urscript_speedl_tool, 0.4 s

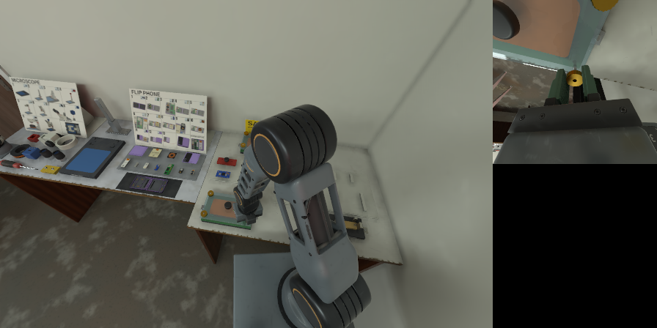R 5 708 311, 0 100 -1, 96 0 29, 24. Base. Camera 1583, 0 77 64, 100 0 0

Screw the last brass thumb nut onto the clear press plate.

speedl(in_tool([0.001, 0.000, 0.024, 0.00, 0.00, 0.00]), a=5)
rq_move(211)
set_base([0.000, 0.000, 0.000])
